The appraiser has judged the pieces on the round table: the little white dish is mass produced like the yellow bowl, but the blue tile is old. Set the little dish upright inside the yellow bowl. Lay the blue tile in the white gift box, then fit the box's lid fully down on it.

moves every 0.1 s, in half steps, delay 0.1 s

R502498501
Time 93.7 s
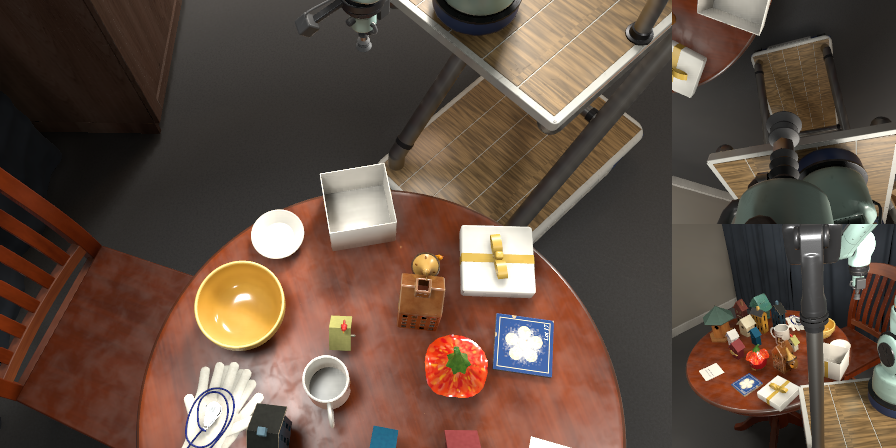C567 R496712415500600500434500575040e550609471

R499504497500498500500
R494514495500496500500
R482530485500494500500
R472548474500492500500
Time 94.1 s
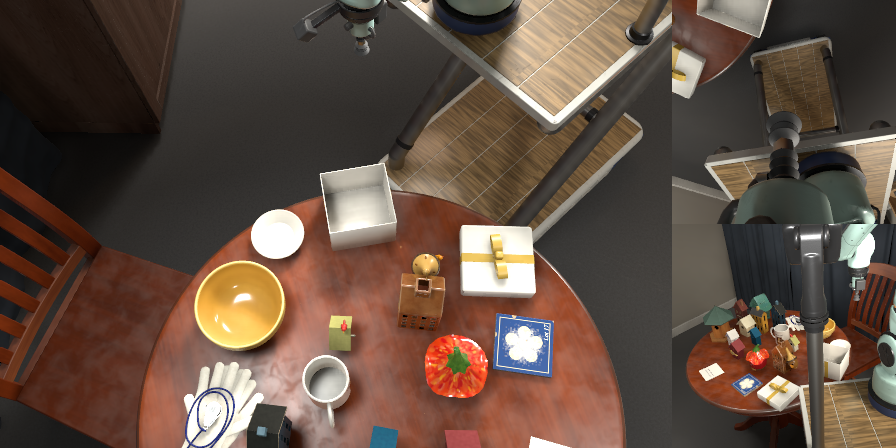C567 R495714414500600500433500574040e548609469

R464562468500492500500
R457572463499492502500
R456576462499492502500
R456576462500492500500
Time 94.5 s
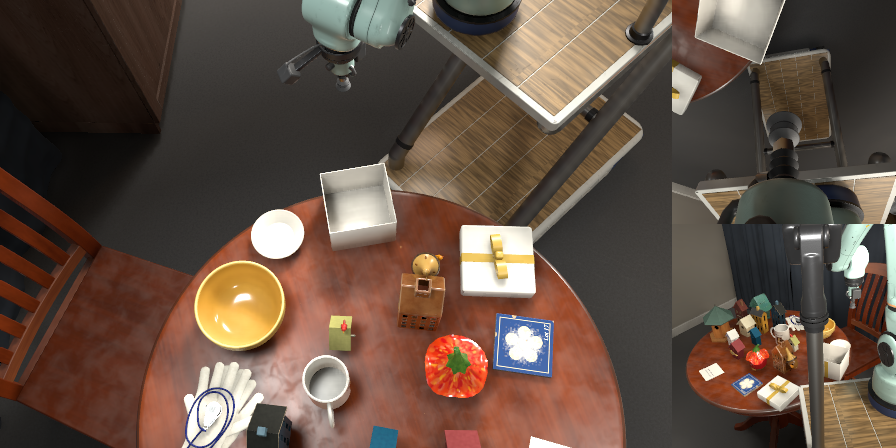C567 R486729406500600501428500570040e537612453

R456576462498492499500
R456576462497492501500
R456576462499492502500
R456578460499492502500
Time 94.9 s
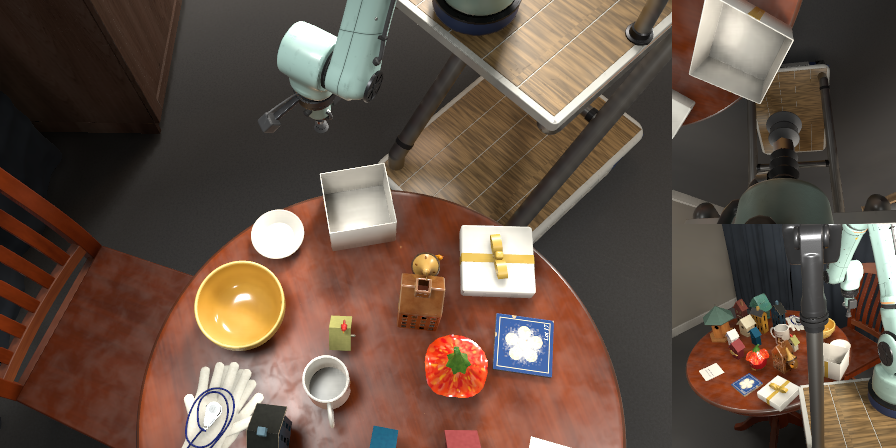C567 R476747397501600500424500565040e522622436

R456578462499492502500
R456576462499494502500
R456576462499494502500
R457576463498492499500
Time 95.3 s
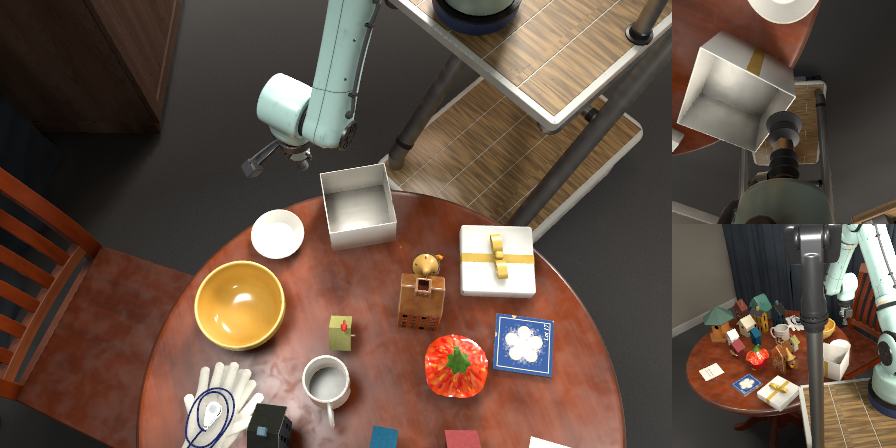C567 R465765388500600501421500561040e509635422

R459578464498492499500
R459578464499492502500
R459578464499492502500
R460580467499492502500
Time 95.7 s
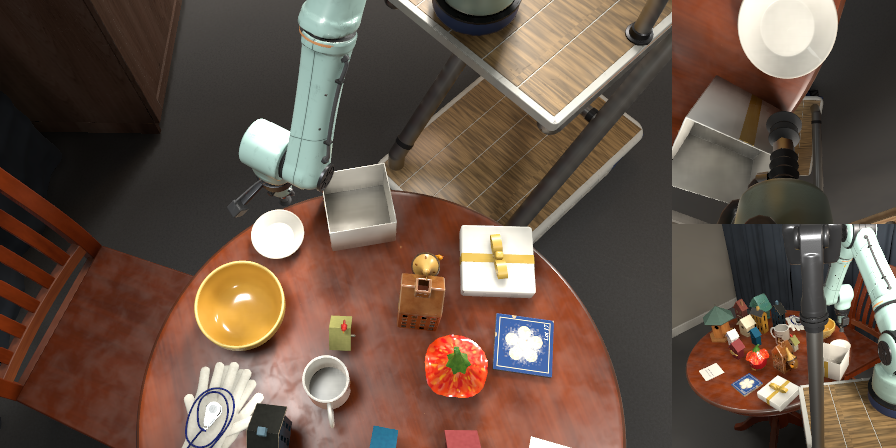C567 R455783380500600500417500556040e497652412

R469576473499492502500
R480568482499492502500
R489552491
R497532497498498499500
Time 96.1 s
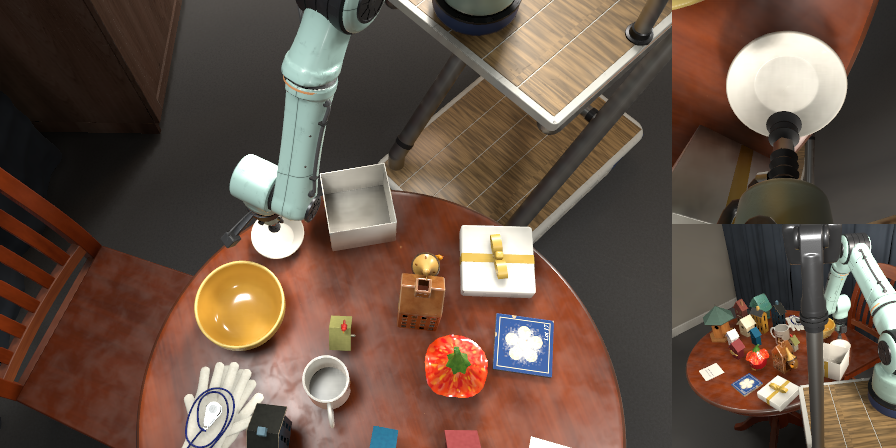C567 R449799375500600501414500551040e490669406

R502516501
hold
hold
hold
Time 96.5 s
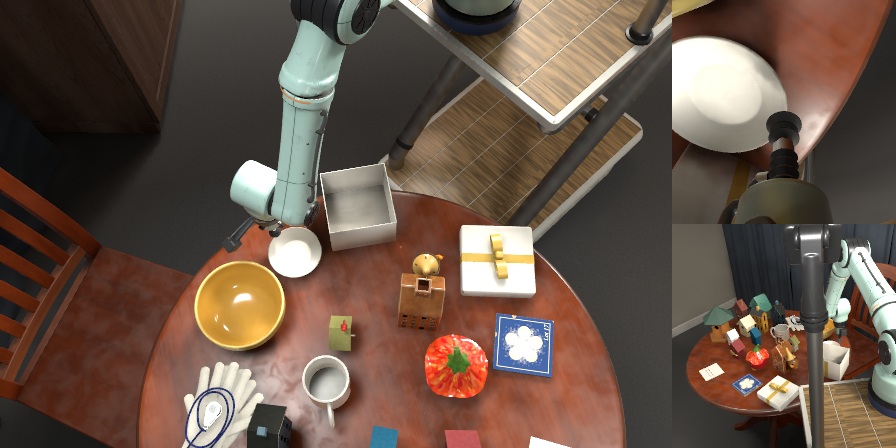C567 R449803374500600500414500550040e488673405

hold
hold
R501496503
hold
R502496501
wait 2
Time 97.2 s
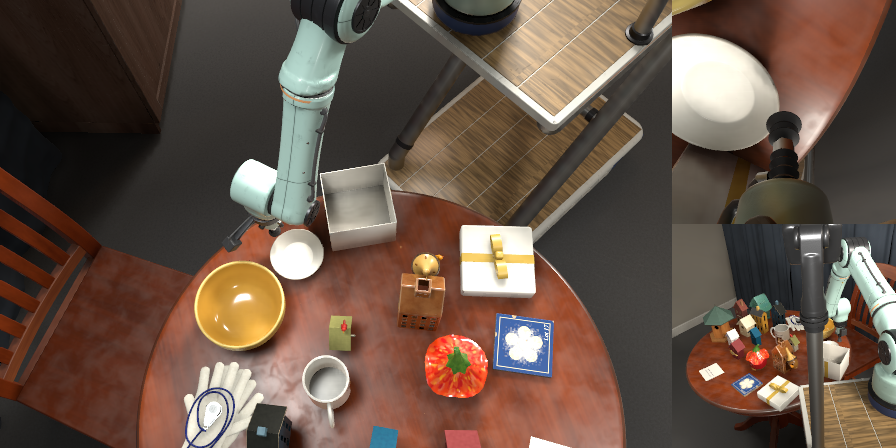C567 R449802375500600500414500550040e488672405

R510498493500494500500
R521498483500486500500
R528498477499476502500
R529498474499468502500
R530500472500464500500
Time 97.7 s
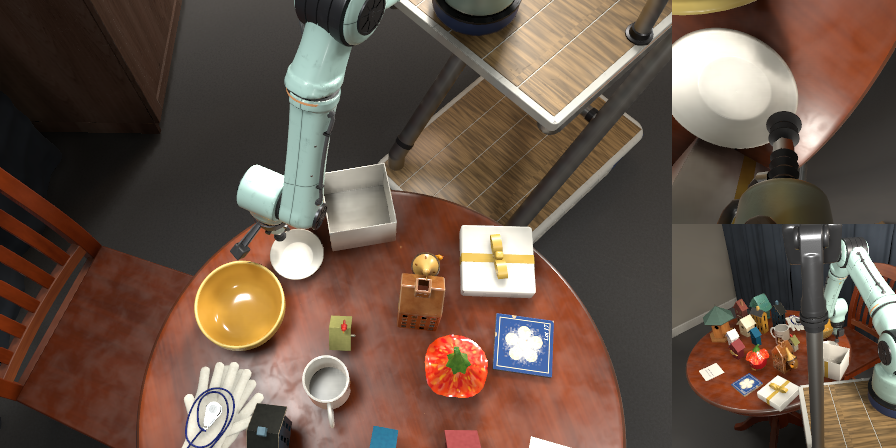C567 R452803371500600500409500541040e490672404

R529506474500464500460
R524522480500468500500
R518536484500474500500
R510538492500486500500
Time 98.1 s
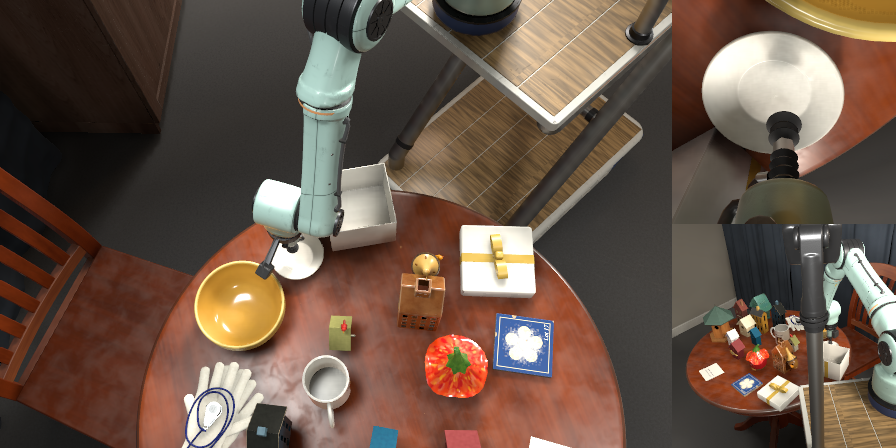C567 R458805366500600500401500516040e492674401

R505532498
R499524502
R499518502
R500508500
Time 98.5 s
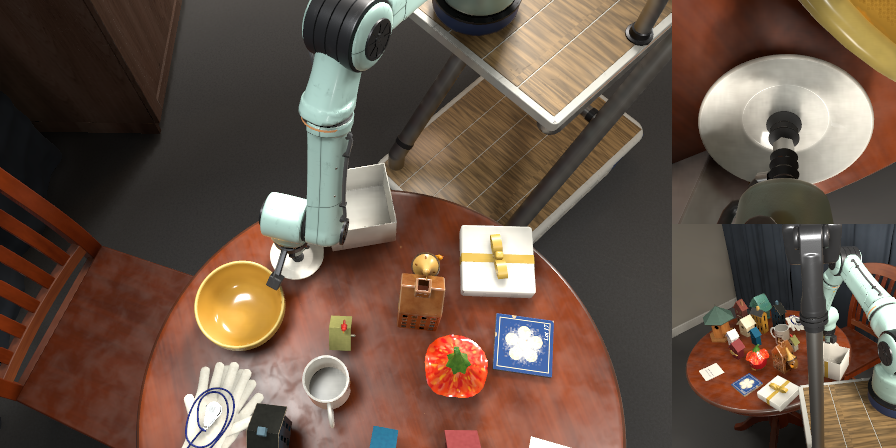C567 R459813364500600500400500509000e491681399

hold
hold
R502498501
R502490501
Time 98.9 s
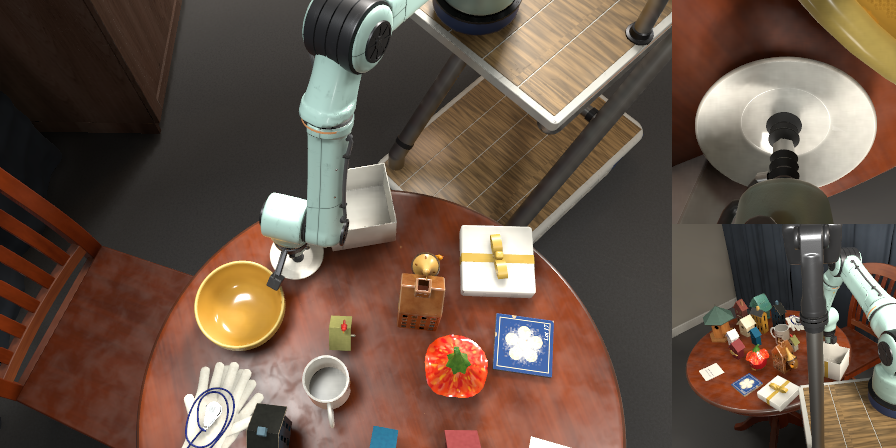C567 R459813364500600500400500509000e491681398

R500472500
R499456502
R501450503
R502452501
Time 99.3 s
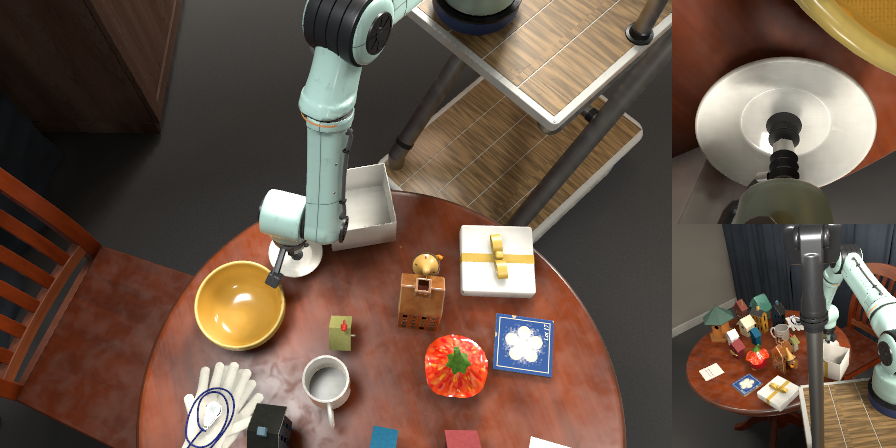C567 R459808364500600500400500510000e492677400

R502464501
R500476500
R500488500
R502494501
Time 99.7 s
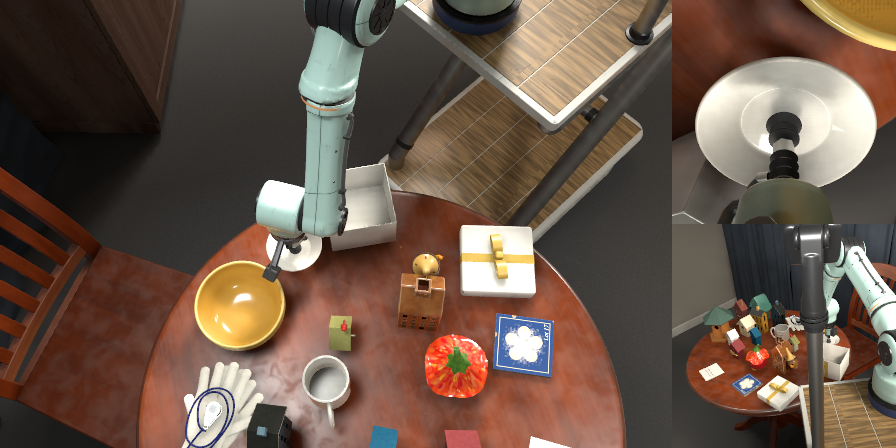C567 R459801364500600500400500510000e492671402

hold
hold
R500484500
R495468496
R486450483
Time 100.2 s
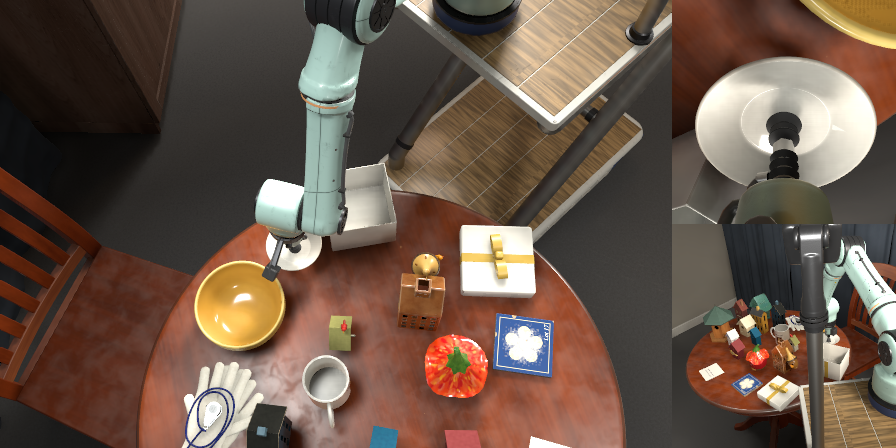C567 R459799364500600500400500510000e493670403

R472438465
R453442448
R442458434
R436476427
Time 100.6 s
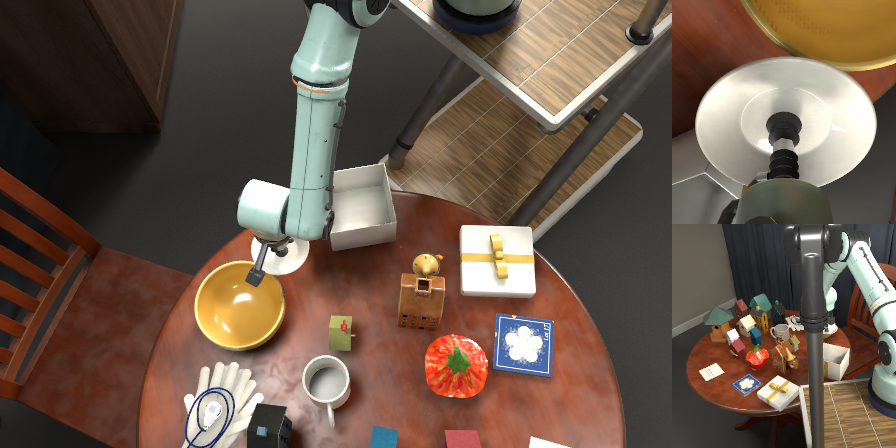C567 R453788357500600500400500510000e491667406

R434492424
R441508431
R452518445500498500500
R471520467
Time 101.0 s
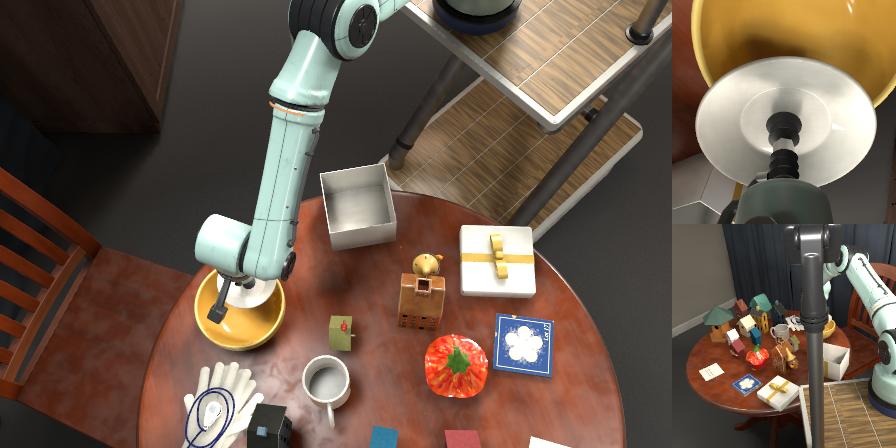C567 R439786341501600500400501510000e486682402

R485516484
R496506494
hold
R502498501
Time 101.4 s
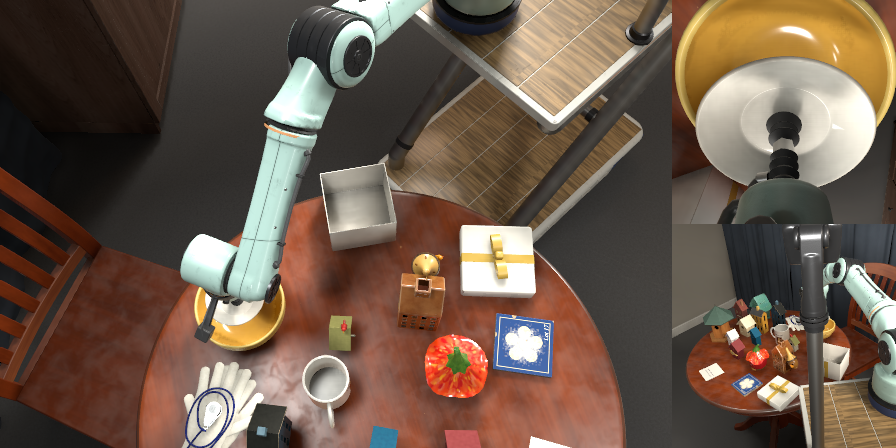C567 R434790336501600500400501509000e485693400

hold
hold
R500506500
R498520499
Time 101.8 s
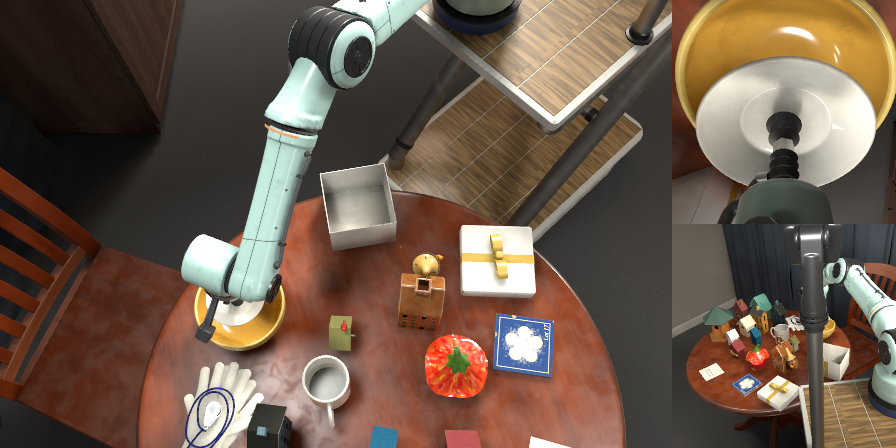C567 R434790336501600500400501509000e485693400

R500540500
R500556500
R500560500
R502554501
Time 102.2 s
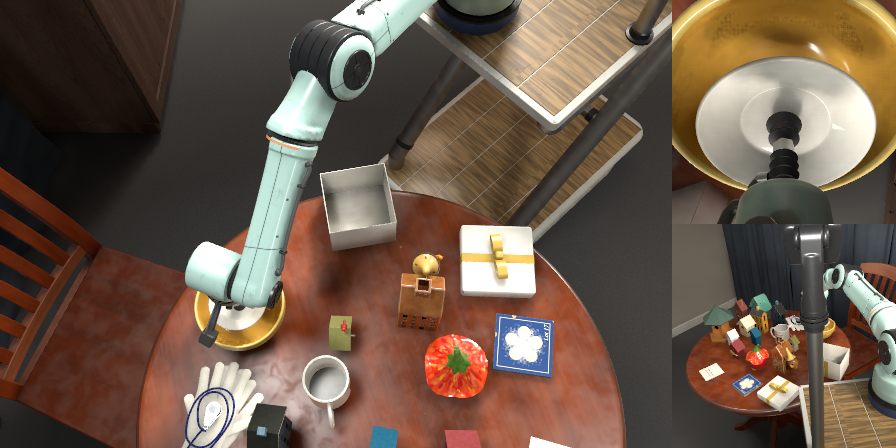C567 R434799336501600501400501509000e485701398

R502540501
R500528500
R502520501
R502514501
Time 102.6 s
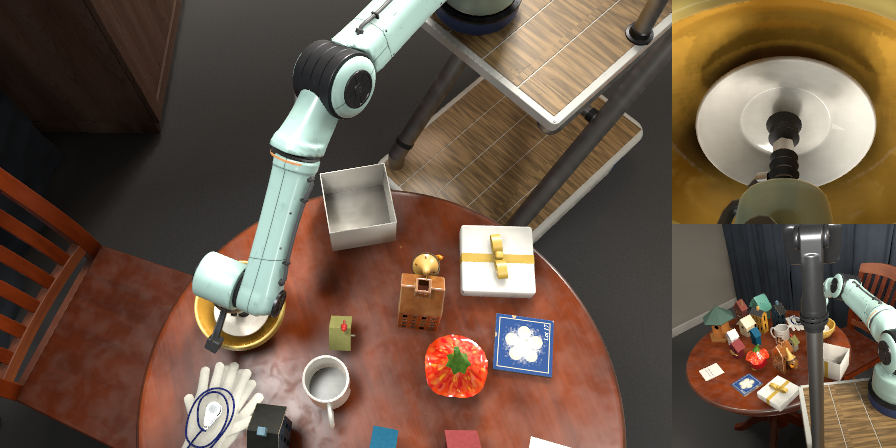C567 R434809336501600500400501509000e485710397

R501506503
R501502503500500500530
hold
hold
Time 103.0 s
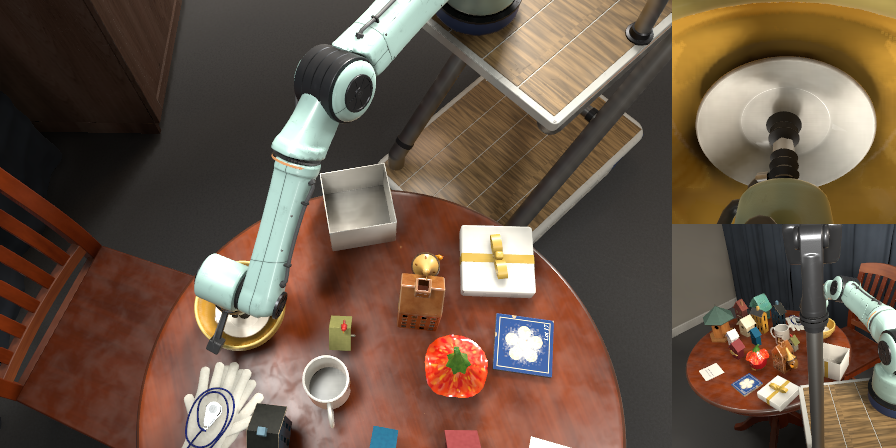C567 R434811336500600500400500509000e485711397

hold
R502498501
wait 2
R502486501
R502470501
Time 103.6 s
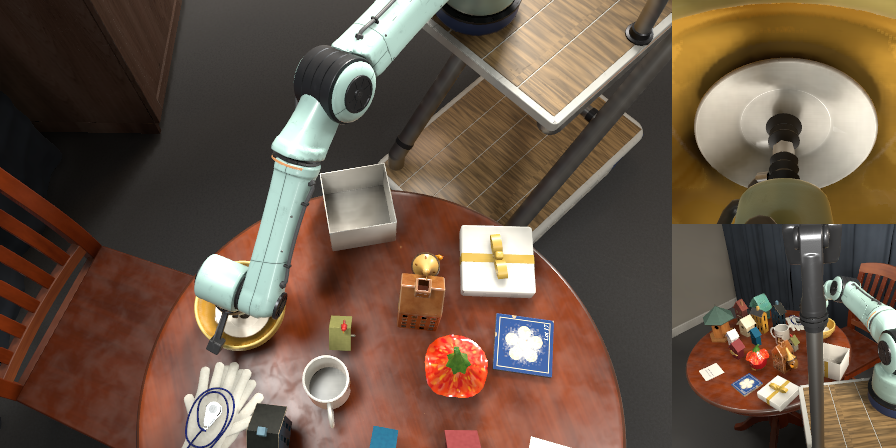C567 R434812336501600500400501509040e485711397

R501444503
R502424501
R506412501
R516410499
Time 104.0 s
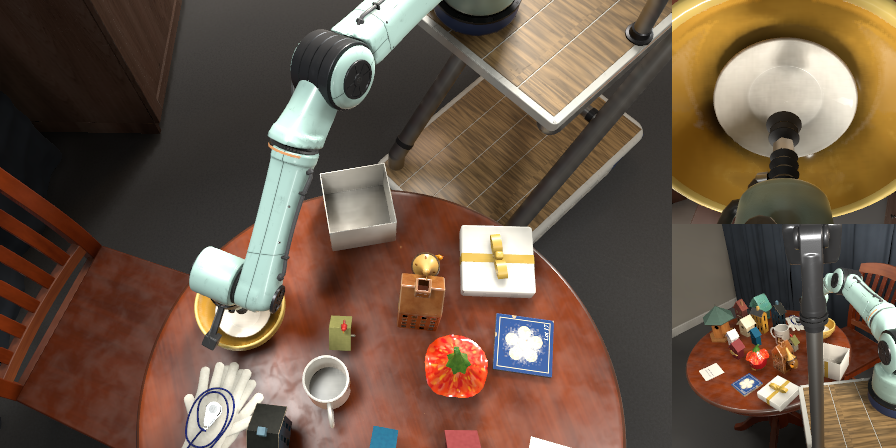C567 R434801336500600500400500509040e485701398

R540420494
R568434491
R585444488
R591452484
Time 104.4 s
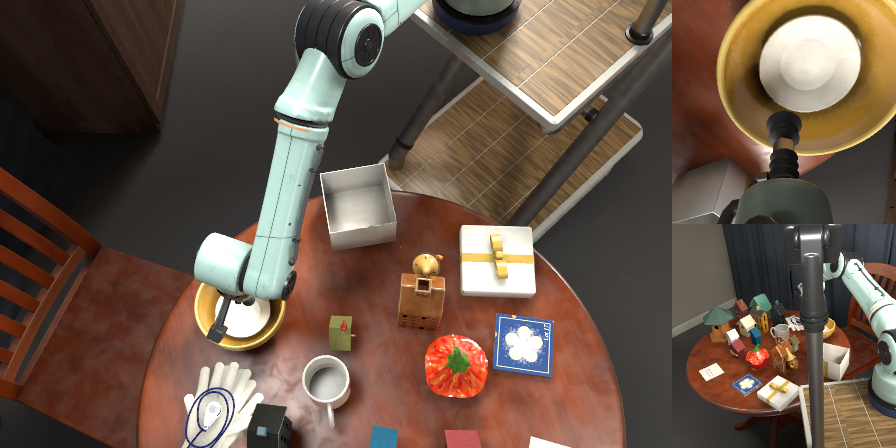C567 R442784334500600500400500509040e489683399

R596460482e545442494
R598466483
R598470483
R599474481
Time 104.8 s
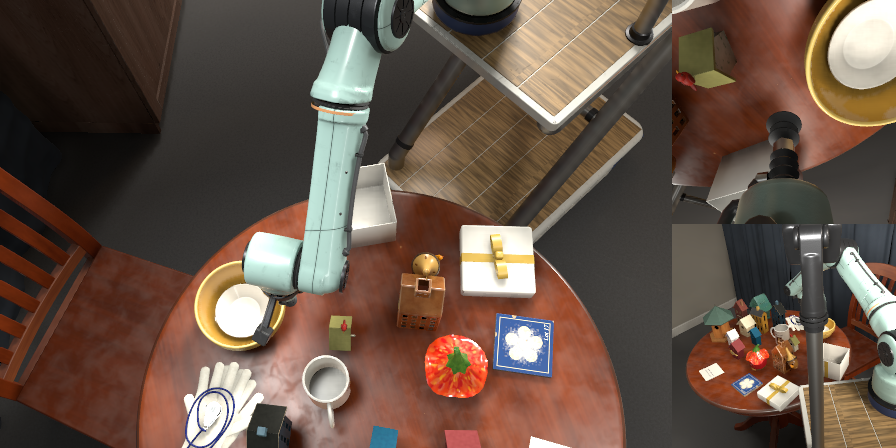C567 R463775330500600500400500509040e500670397

R599476481
R599480479
R599482479
R599484481
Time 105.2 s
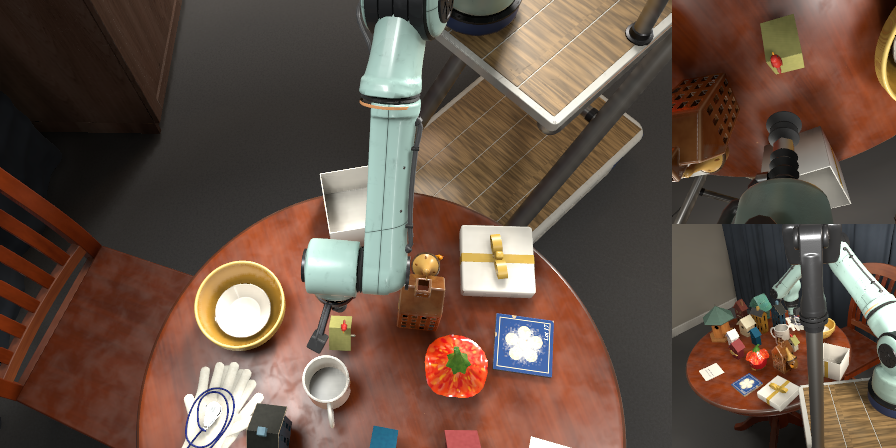C567 R485770325500600500400500509040e512662395

R600488484
R600492482
R600494484
R601498485
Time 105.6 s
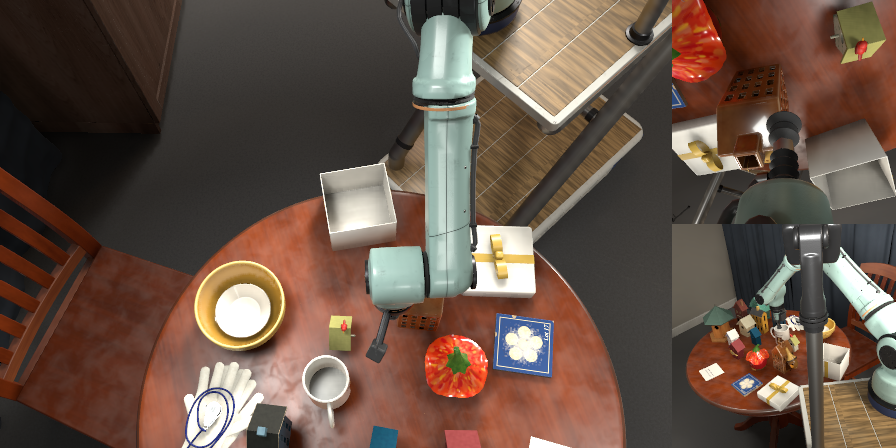C567 R507768321500600500400500509040e524658392

R602502487
R602506489
R601512491
R599520495
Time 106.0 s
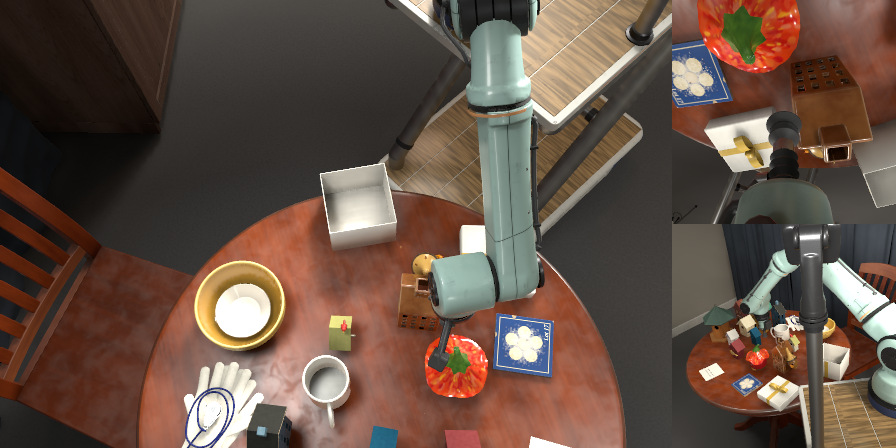C567 R529769317500600500400500509040e537658389

R596526497
R593534498
R590546501499500502500
R582558504
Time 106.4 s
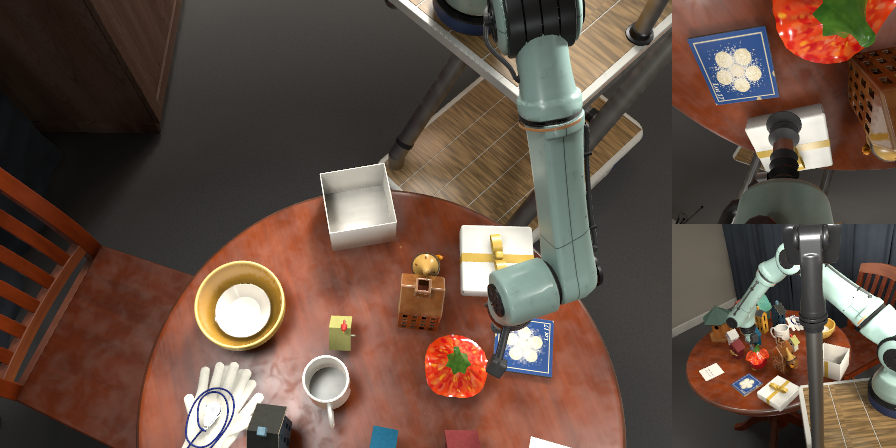C567 R551775316500600500400500509040e550662385

R565570503
R547580504
R529580504
R514570502
